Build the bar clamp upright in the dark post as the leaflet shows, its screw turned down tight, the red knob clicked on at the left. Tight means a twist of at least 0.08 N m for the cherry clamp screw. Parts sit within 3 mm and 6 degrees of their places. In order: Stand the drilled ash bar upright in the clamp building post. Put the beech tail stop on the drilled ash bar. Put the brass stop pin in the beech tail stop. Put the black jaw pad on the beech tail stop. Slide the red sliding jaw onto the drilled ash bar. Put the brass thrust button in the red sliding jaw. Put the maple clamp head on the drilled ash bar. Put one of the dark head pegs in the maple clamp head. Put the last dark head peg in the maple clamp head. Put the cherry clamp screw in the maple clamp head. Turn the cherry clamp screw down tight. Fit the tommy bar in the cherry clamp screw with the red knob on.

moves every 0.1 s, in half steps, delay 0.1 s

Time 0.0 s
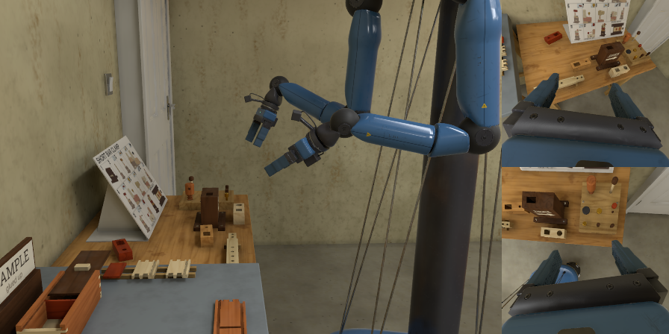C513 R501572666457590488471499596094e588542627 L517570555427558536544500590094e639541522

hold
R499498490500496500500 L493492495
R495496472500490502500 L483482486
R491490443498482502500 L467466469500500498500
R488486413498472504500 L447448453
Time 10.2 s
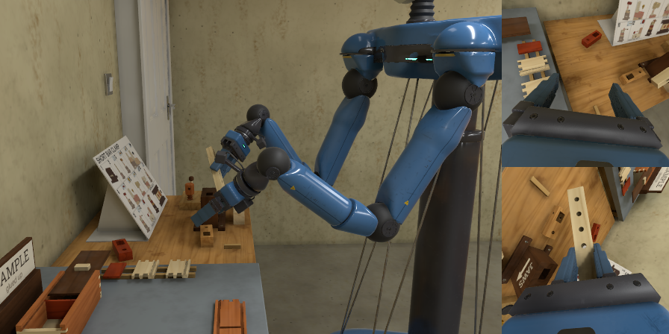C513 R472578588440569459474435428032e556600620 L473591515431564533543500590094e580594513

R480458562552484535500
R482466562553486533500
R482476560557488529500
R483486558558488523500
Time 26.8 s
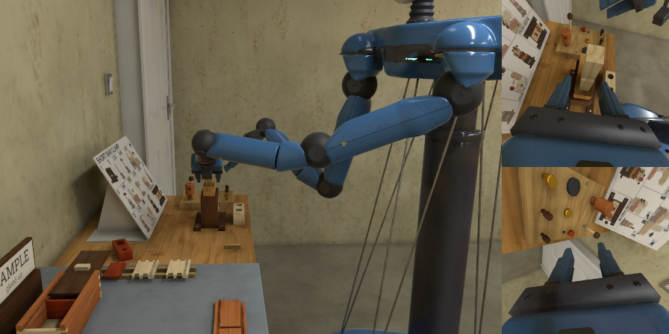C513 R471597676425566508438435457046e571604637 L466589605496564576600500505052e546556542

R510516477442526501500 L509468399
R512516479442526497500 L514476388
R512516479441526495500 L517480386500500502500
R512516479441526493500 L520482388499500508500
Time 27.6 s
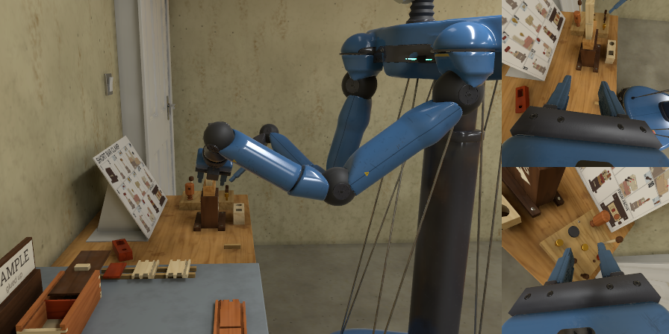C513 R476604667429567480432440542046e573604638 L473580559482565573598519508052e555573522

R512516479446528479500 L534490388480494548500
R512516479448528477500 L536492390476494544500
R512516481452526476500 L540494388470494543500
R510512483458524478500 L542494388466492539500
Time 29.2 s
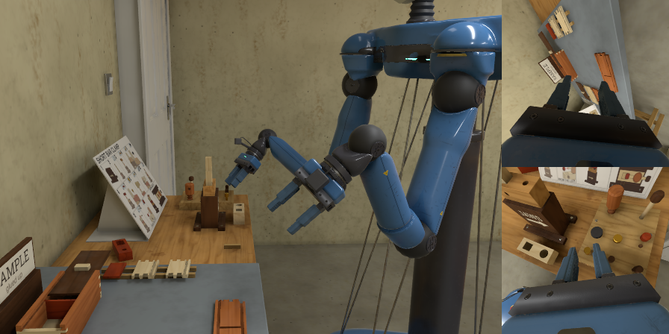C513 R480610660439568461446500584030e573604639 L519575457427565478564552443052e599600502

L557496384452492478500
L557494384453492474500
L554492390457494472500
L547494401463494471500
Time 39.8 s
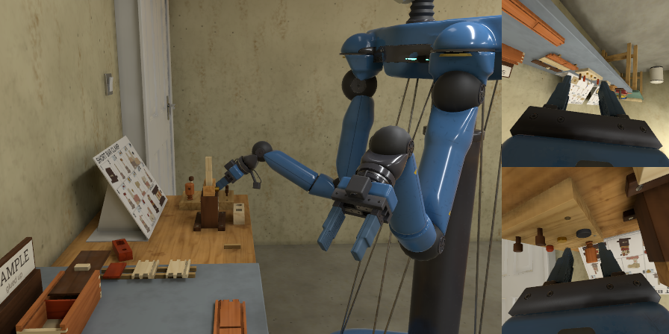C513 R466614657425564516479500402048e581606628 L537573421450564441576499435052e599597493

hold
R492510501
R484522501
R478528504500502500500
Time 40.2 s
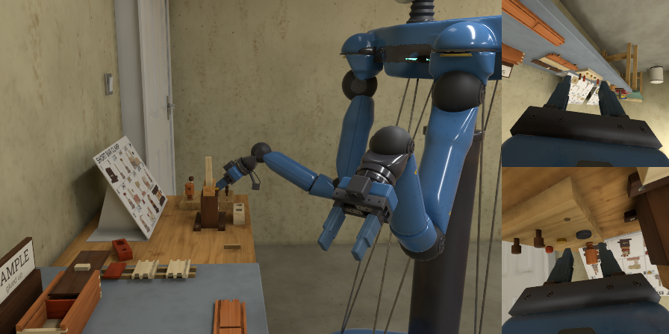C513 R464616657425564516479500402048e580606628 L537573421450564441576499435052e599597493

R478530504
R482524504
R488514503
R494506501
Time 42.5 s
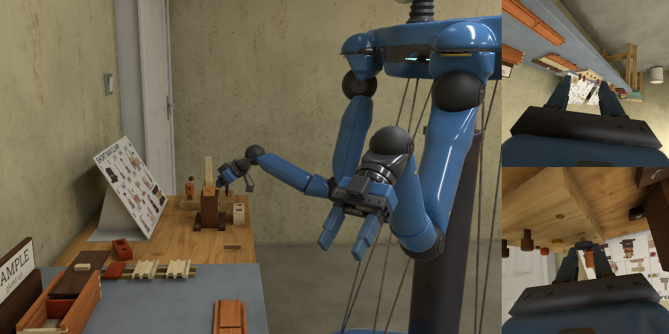C513 R460614657425564517479500402030e575605629 L537573421450564441576499435052e599597494

R504412457500490500500
R504408439500486500500
R504418419500482500500
R507436405500478500500
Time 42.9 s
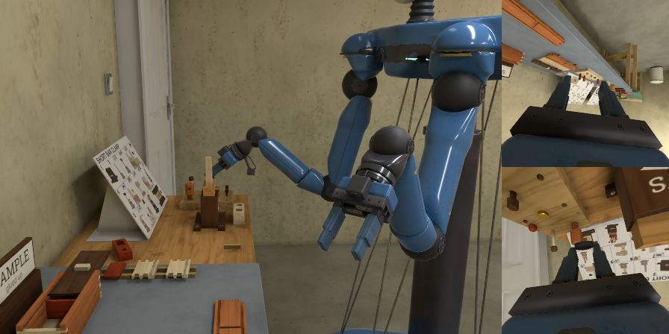C513 R461595646424564510487501401030e568604629 L537573421451564441576499435052e599597494

R507464405500478500500
R506488417498480500500
R505502445498486500500
R501508472500492500500
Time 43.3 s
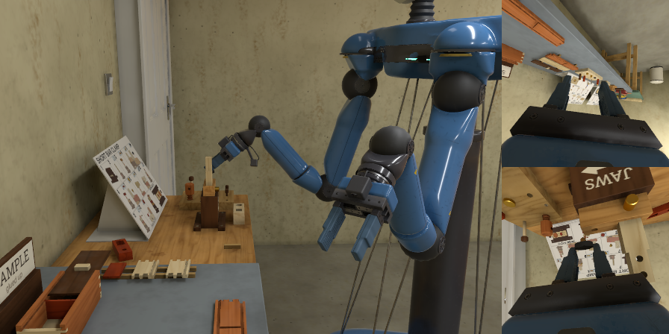C513 R462588627423564499502500400030e567604626 L537573421451564441576499435052e599597494

R499506488
hold
hold
R502500500
R502504502
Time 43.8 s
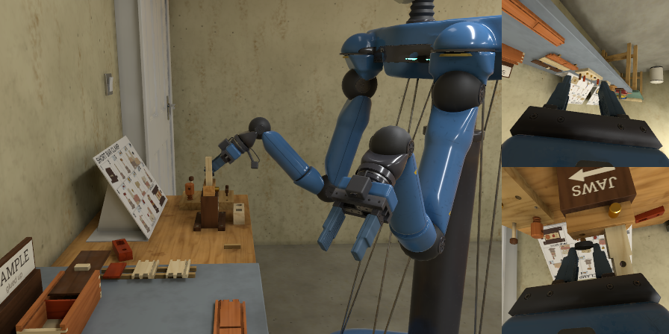C513 R462589625423564497504500400030e568604626 L537573421450564441576499435052e599597494

R500508502
R500508500
R500508500
R500510500
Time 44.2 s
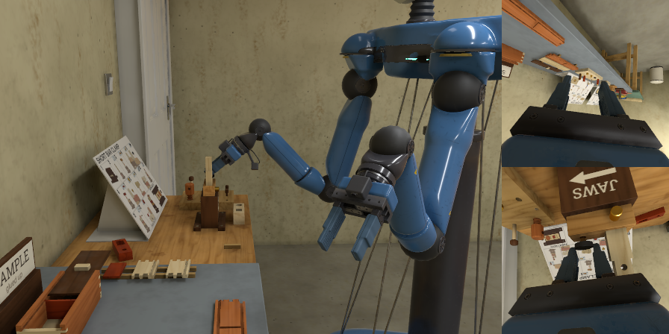C513 R462591625423564497504500400030e569604626 L537573421450564441576499435052e599597494

R500510500
R502508500
R502506500
R500504500
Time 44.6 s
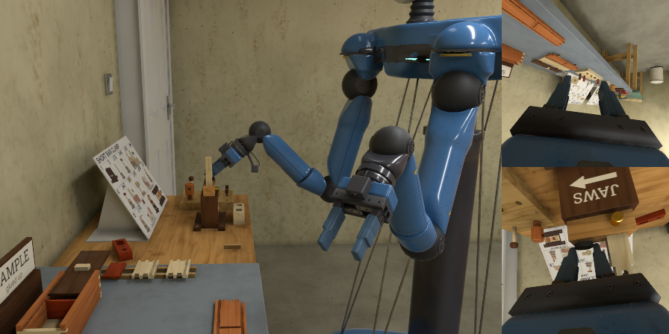C513 R462593625423564497504500400030e571605626 L537573421450564441576499435052e599597493

hold
hold
R500500500500500500516
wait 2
R502498500
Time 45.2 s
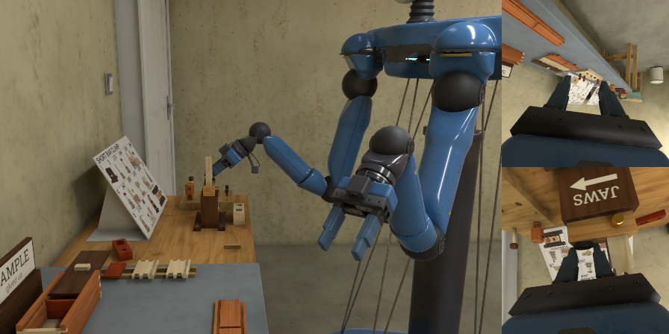C513 R462593625423564497504501400031e571605626 L537573421450564441576499435052e599597494

R506494501
R514488501
R530478499
R544468496
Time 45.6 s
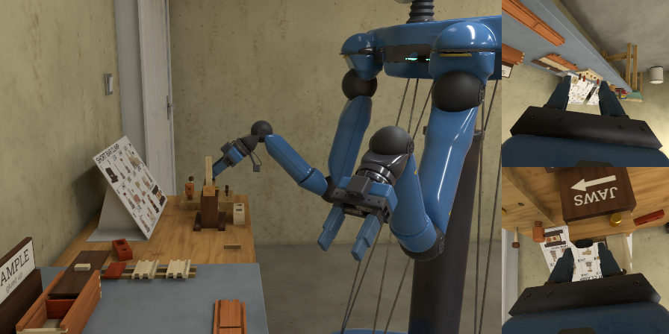C513 R466591625423564497504500400046e572605626 L537573421451564441576499435052e599597494

R553472483
R553484463
R546504437500506500500
R536520414500512498500
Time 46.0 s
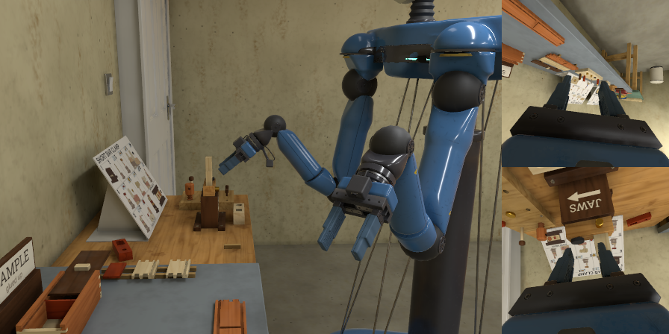C513 R476587619423563498503500400046e577606625 L537573421451564441576499435052e599597494

R521530404499524494500
R507534401497534490500
R496536398497542488500
R488534399497546488500
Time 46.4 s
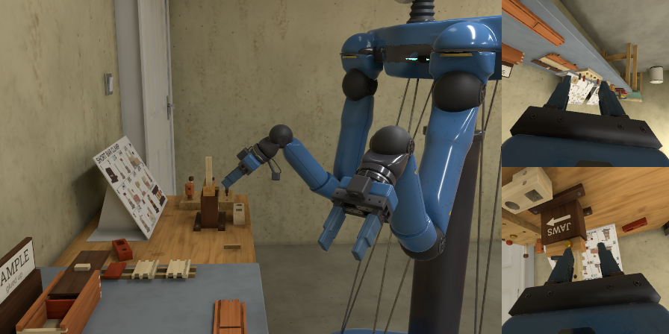C513 R480595595429568516478500403046e575605617 L537573421451564441576499435052e599597494

R482530397495546490500
R478530398495544490500
R476530398493544491500
R476530398493542491514
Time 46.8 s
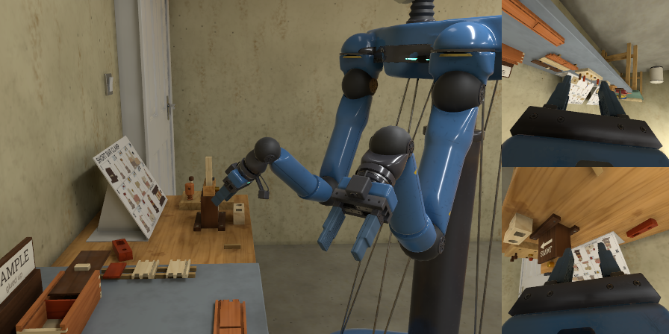C513 R475602572443574537445500416046e559597598 L537573421451564441576499435052e599597494

R479528402493540491500
R479528406491540493500
R482526413489538493500
R489524421489534493500
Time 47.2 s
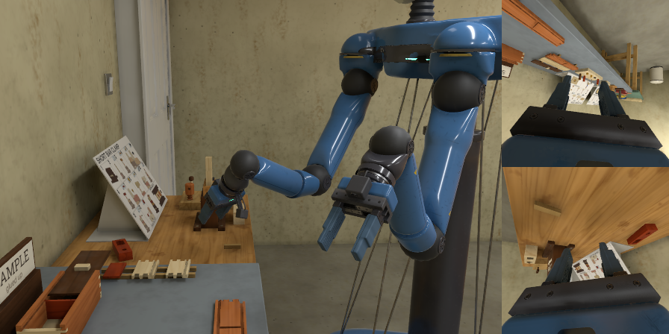C513 R471608551461579548422500438060e546581579 L537573421451564441576499435052e599597494

R492522432491528495500
R493518448494520497500
R497512466494514499500
R499504484
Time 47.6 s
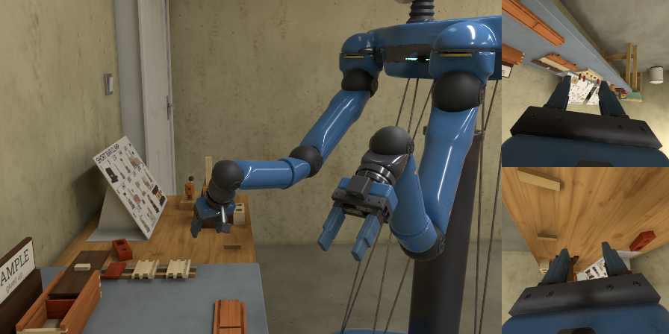C513 R469611540471581551413500451060e540568570 L537573421451564441576499435052e599597494

hold
hold
R500502502
hold
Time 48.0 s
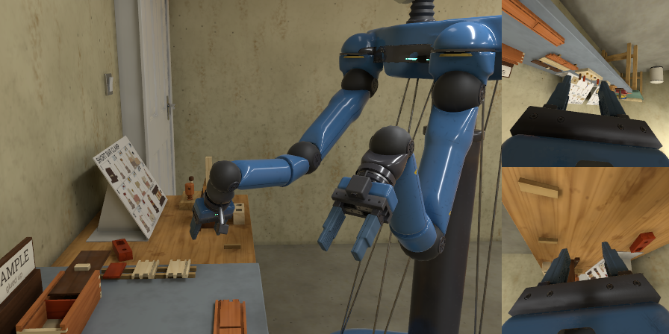C513 R469612539472582551412499453060e539565569 L537573421450564441576499435052e599597494

hold
B502499500
B506497500
B511494499
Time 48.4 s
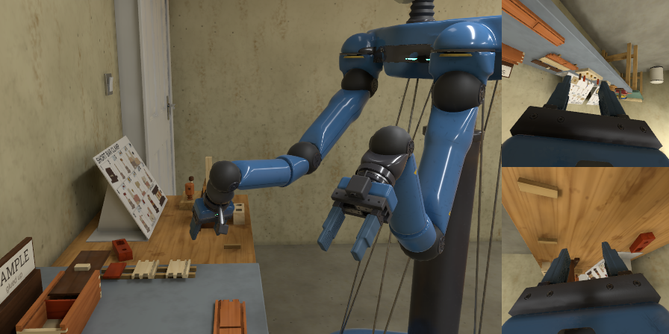C513 R468612539472582550412499452060e537565569 L536573421450564442576500435052e598597494

B515491498
B519489498
B523487499
B527485498
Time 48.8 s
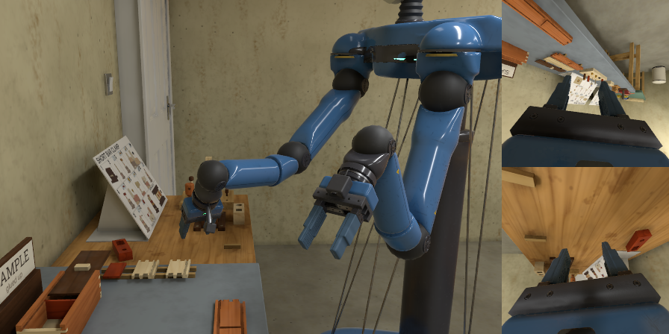C513 R459612541472582551412499453060e528565571 L526573423450564442576499435052e588597496

B530483498
B532482498
B533481498
B534480497
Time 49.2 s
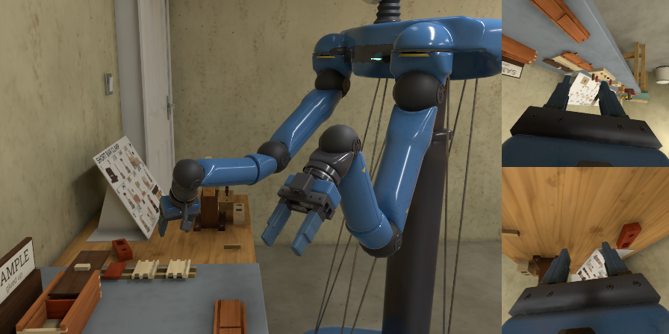C513 R442612545473582551412499453060e512565575 L509573426450564442575499434052e572597499

B535480497
B534481497
B533481497
B531482498
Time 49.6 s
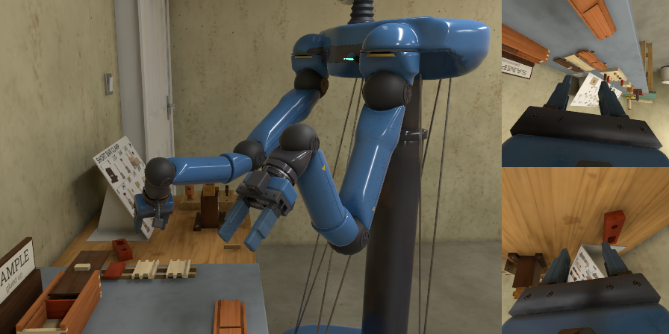C513 R425612550473582551411499454060e495565579 L490573431449564443575499433052e554597502

B529484498
B526485498
B523487498
B519490499
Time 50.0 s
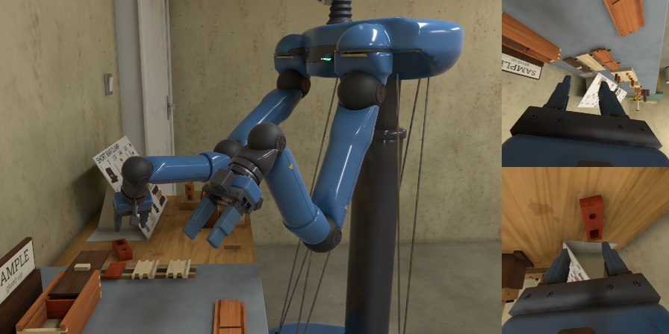C513 R412612553474582551411499455060e484565581 L477573434449564443574499433052e543597504

B515492499
B510494499
B505497500
hold
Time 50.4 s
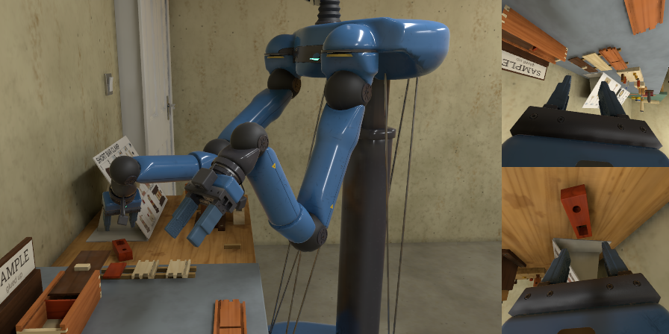C513 R406612555474582551411500455060e476565583 L470573435449564443574499433052e534597506

hold
hold
hold
hold
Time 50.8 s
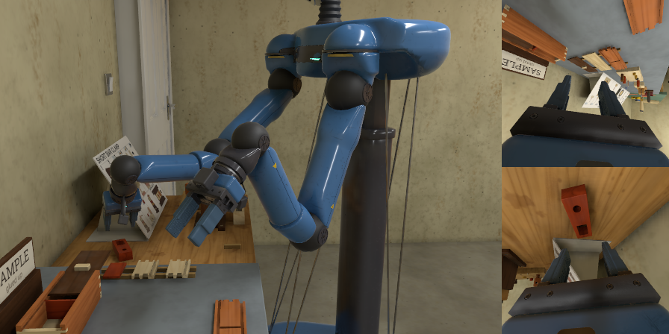C513 R406612555474582551411499455060e476565583 L471573435449564443574499433052e535597506

hold
hold
hold
R500504500
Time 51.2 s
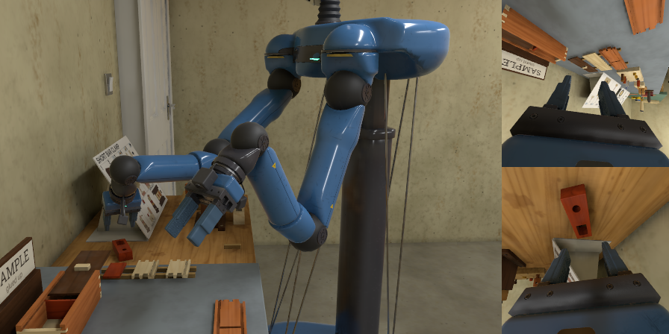C513 R406612555474582551411499455060e476565583 L471573435449564443574499433052e534597506

R500510502
R498514504
R498518504
R500520504
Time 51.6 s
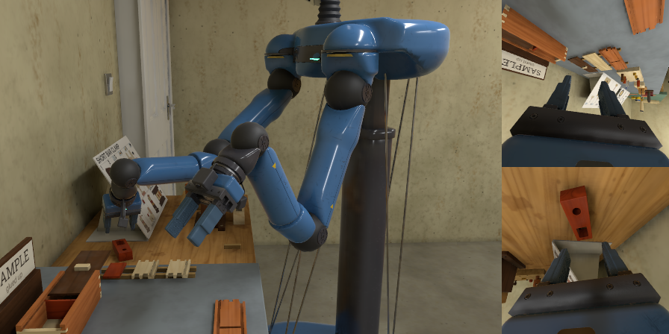C513 R406615555474582551411499455060e476566583 L470573435449564443574499433052e534597506

R500518504
R500518504
R500520502
R498520502
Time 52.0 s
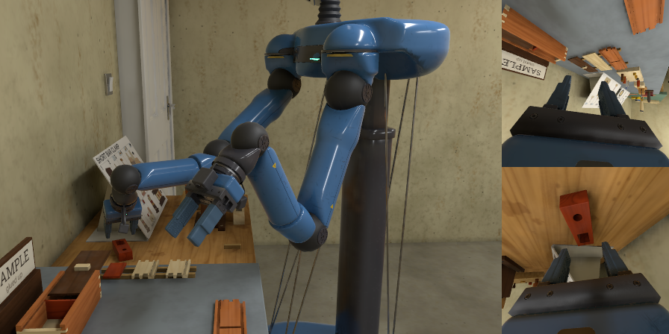C513 R406619556474582551411499455060e476566584 L471573435449564443574499433052e534597506

R498518504
R500518504
R500518504
R498518504
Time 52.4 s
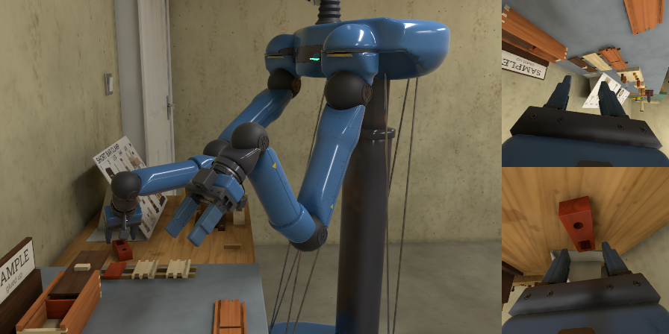C513 R406623557474582551411499455060e476566584 L471573435449564443574499433052e534597506

R498518502
R498518504
R498518504
R498516504500502500500
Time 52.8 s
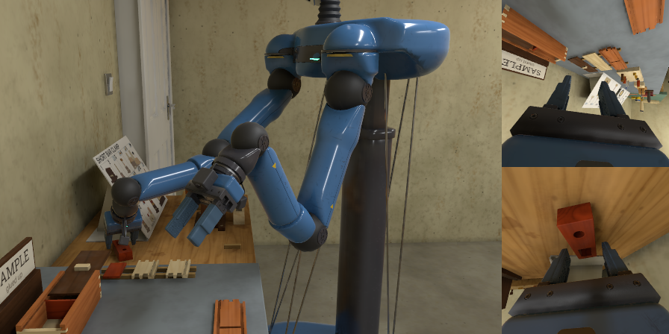C513 R405628558474582551411500455060e475566584 L471573435449564443574499433052e534597506

R498510504
R498504502
hold
hold
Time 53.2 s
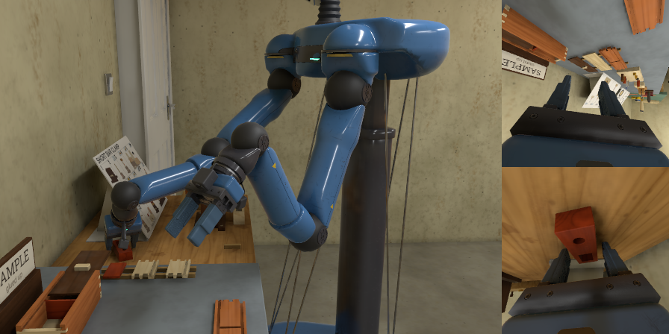C513 R405629558474582552410499456060e475565584 L471573435449564443574499433052e534597506

R500498500500500500464
hold
hold
hold
hold
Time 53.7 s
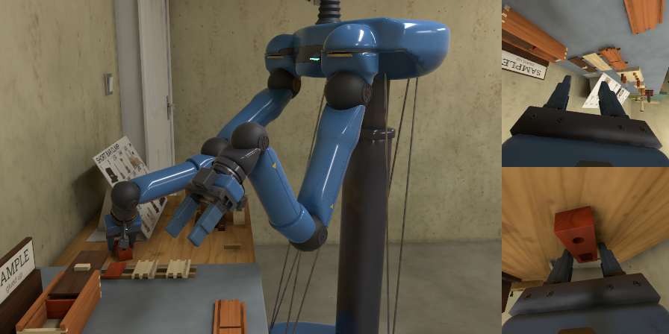C513 R405629558474582552410500456038e475565584 L471573435449564443574499433052e534597506

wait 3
L500498500
R500492500e502496502 L500492500e500492500
R500484500e502488502 L500484500e500484500
R500474500e500476502 L502474502e500474502
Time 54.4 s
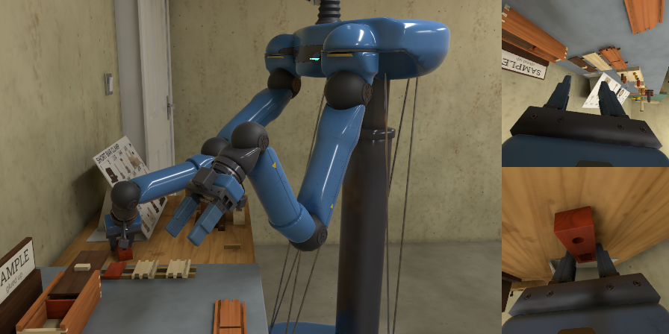C513 R405628558474582551410499456038e475563584 L470572435449564443574499433052e534596506

R502468502e500468502 L502468502e502468502
R502460502e502464502 L500460500e500462500
R502454500e502464502 L500454500e498458496
R500450500e502464502 L500450500e495456494
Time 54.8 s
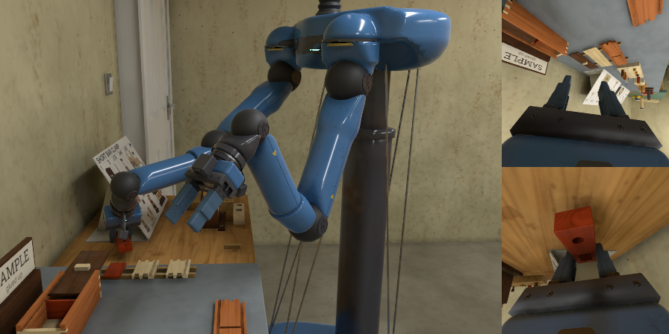C513 R405622558474582552410500456038e475558584 L470565435449564443574499433052e534590506

R500454500e502462502 L500454500e498458496
R500460500e500462500 L502460500e500460500
R500460500e500462500 L502462502e500462500
R500462500e500462500 L500464502e502462502
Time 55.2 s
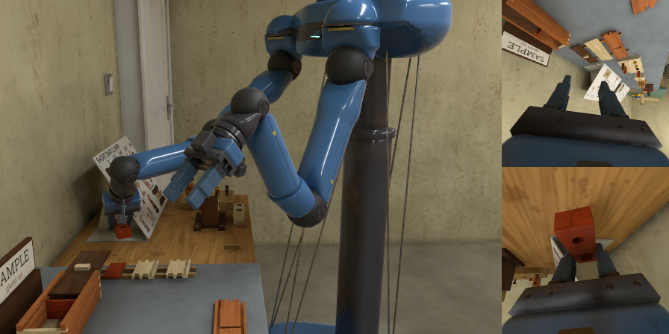C513 R405611558474582552410500456038e475548584 L471554435449564443574499433052e534578505

R500462500e500462502 L500462500e500462502
R500462500e500462502 L500462500e500462500
R500462500e500464502 L500462500e500462500
R500462500e500464502 L500462500e500462502
